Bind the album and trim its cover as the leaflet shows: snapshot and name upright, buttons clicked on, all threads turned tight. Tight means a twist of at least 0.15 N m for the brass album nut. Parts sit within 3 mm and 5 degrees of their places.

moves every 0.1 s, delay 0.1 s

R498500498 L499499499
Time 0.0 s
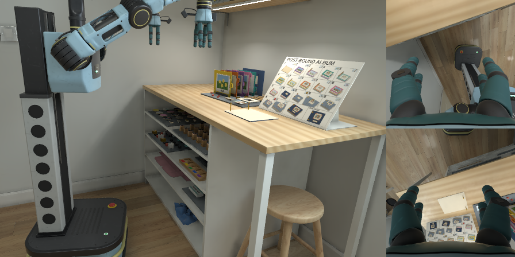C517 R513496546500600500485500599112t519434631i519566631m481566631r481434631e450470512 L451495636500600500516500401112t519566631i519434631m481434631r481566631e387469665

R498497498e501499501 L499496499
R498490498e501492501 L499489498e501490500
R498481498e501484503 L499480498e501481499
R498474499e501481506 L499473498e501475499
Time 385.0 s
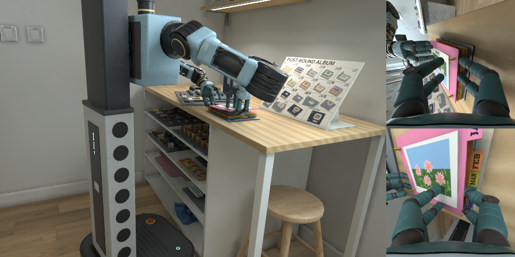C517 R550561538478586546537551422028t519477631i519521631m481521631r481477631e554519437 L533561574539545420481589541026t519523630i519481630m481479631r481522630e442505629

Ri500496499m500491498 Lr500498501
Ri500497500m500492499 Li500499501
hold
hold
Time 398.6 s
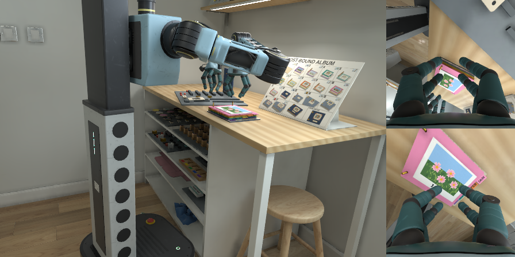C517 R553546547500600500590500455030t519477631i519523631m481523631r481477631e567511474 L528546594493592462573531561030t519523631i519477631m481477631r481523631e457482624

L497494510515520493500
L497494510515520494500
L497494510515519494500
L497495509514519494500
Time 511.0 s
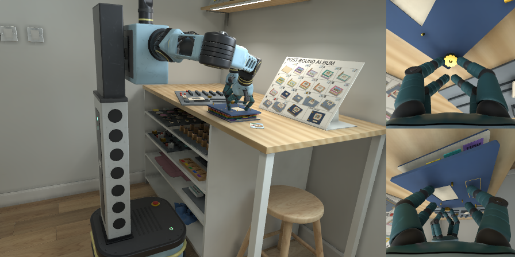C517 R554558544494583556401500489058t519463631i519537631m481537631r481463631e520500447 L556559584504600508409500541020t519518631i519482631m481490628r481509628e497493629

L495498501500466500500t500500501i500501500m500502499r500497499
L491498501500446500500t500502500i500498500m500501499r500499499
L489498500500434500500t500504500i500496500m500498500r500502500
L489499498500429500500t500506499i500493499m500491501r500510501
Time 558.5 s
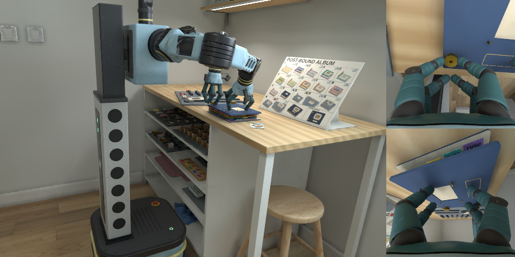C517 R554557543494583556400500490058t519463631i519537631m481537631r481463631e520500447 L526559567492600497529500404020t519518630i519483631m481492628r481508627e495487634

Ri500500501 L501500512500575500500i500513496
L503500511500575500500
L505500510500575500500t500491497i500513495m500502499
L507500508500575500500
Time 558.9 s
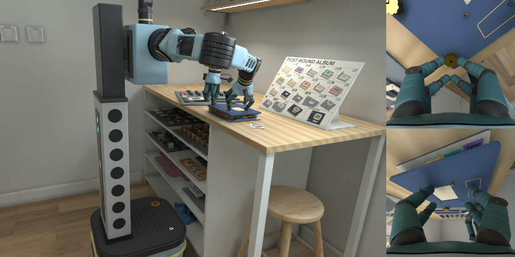C517 R554557543494583556401500490058t519463631i519537631m481537631r481463631e520500447 L527559570492600504458500409019t519518630i519483631m481493627r481507627e495489634

L509500506500576501500
L510500504500576501500e500499499
L510500502499576500500
L510500500499575500500i500514495m500502499r500497499
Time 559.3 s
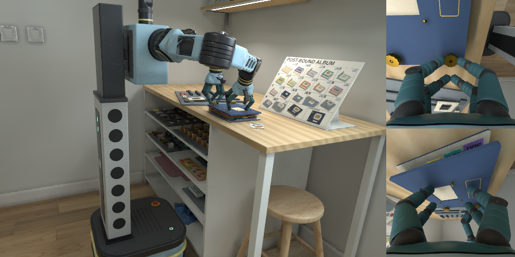C517 R554557543494583555401500490058t519463631i519537631m481537631r481463631e520500447 L530559573497600509405500470019t519518630i519483631m481493627r481507627e496490634

L510500498500575500500
L509500496500572500500
L506499496500553500500r500498500
Ri500499500
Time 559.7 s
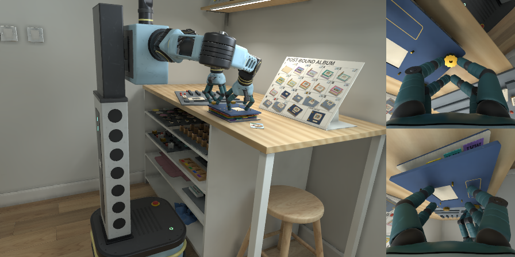C517 R554557543494583556401500490058t519463631i519538631m481537631r481463631e520500447 L533559572504600508413500550019t519518630i519483631m481493627r481506627e495490634

hold
L499500500
Lt500492498i500513496m500501500r500499500
Lt500493498i500512496r500500499
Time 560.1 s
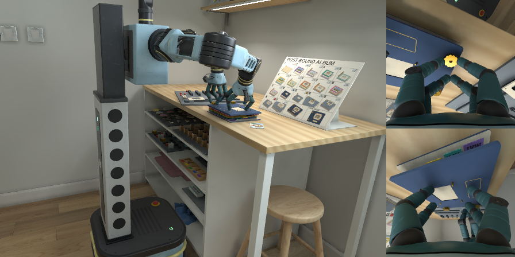C517 R554558543494583556400500490058t518463631i519537631m481537631r481463631e520500447 L534559571506600506429500570019t519518630i519482631m481493627r481507628e495490634

L498500501500497500500t500495499i500509497m500501500r500500499
L496499502500478500500t500498500i500503499m500501500r500499500
L493498504500456500500t500501500i500499500m500499500r500501501
L491498504500438500500t500503500i500497500m500497500r500503501
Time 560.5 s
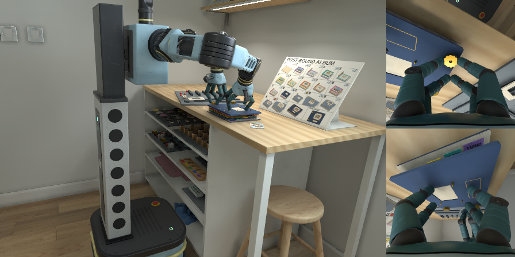C517 R554558543494583556400500490058t518463631i519537631m481537631r481463631e520500447 L533559572505600507417500556022t518519631i519481631m481492628r481507628e495490634

L490498503501430500500t500505500i500496500m500495500r500505500
L489499502501427500500t500507500i500495500m500489502r500512502
L489499500501427500500t500503500m500488502r500513502
L489500497500426500500m500489502r500511502e500496499
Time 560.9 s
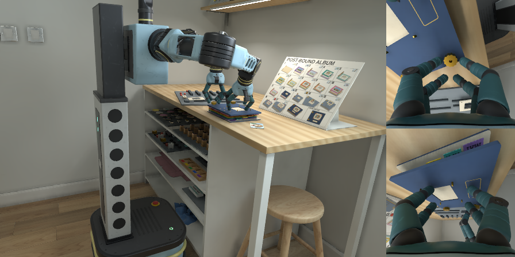C517 R554558543494583556400500490058t518463631i519537631m481537631r481463631e520500447 L530558573499600509400500491032t518525631i519477631m481485628r481515629e495490634

L490500495500426500500m500493502
Ri500498501 L491500493500426500500r500504501
L493500492501426500500m500498501
L495499491501426500500m500498501
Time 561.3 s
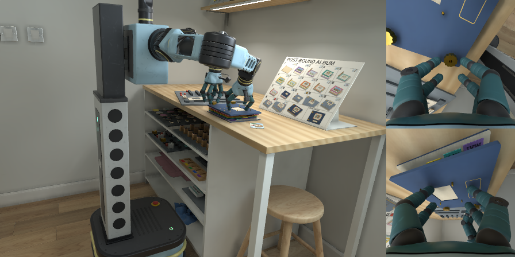C517 R554557543494583556401500490058t518463631i519537631m481537631r481463631e520500447 L527558570493600505447500415033t518524631i519475632m481477631r481524631e495488634

L497499490500426500500
L499499489500426500500
L501500490500426500500i500501500e499492499
L503500490500426500500
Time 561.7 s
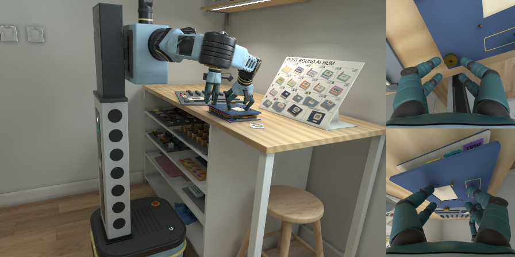C517 R554557543494583556401500490058t518463631i519537631m481537631r481463631e520500447 L527558567492600499516500401033t518524631i519475632m481475631r481524631e495488634

L505500491500426500500
L507500493500426500500
L508499494500426500500
L509499496500426500500
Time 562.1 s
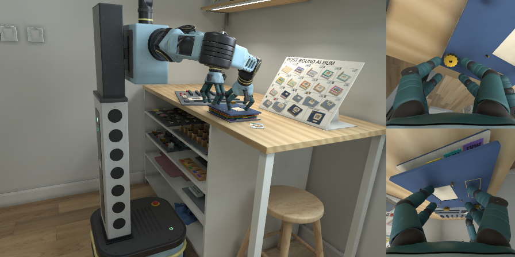C517 R554557543494583556401500490058t518463631i519537631m481537631r481463631e520500447 L529558564495600493583500444032t518524631i519476632m481475631r481524631e495485633

L510500498500426500500
L510500501500426500500
L510500503500426500500e497482492
Rt501501499 L509499505500426500500
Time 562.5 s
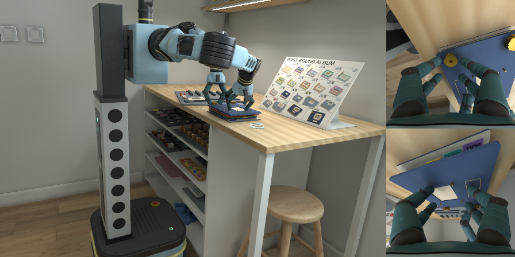C517 R554557543494583556401500490058t518463631i519537631m481537631r481463631e520500447 L532558564503600492595500532032t518524631i519476632m481475631r481524631e494479631

L508499507500426500500
L506500509500426500500
Rt500501500 L505501509500430500500
L503502507500448500500
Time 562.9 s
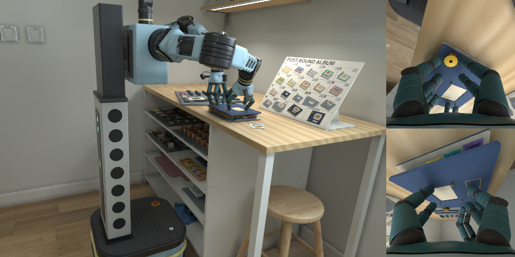C517 R554558544494583556401499490058t519463630i519537631m481537631r481463631e520500447 L535558566507600496550500587032t518524631i519476632m481475631r481524631e493475629

Rt500501501
L500503502
L500505501
hold
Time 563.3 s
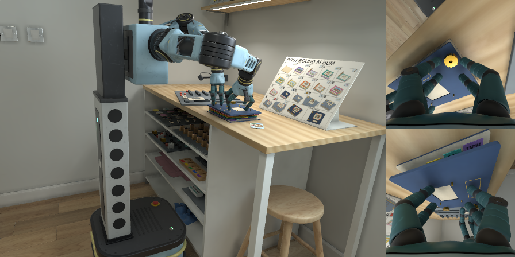C517 R554557543494583556401500490058t519463631i519537631m481537631r481463631e520500447 L535559567508600498517500599032t518524631i519476632m481475631r481524631e493472626

hold
L499502501i500499500
hold
Li500499500
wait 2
L499499501
Rt499500500 L499496501
hold
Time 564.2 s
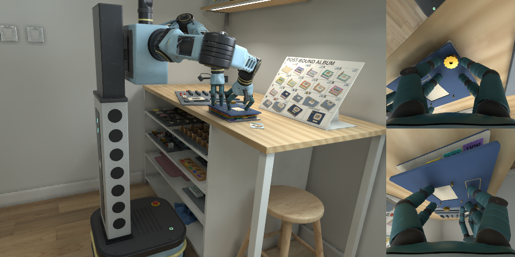C517 R554557543494583556401500490058t519463631i519537631m481537631r481463631e520500447 L535560567508600498517501599032t518524631i519476631m481475631r481524631e493472626

hold
Rt500500501
L500499500
hold
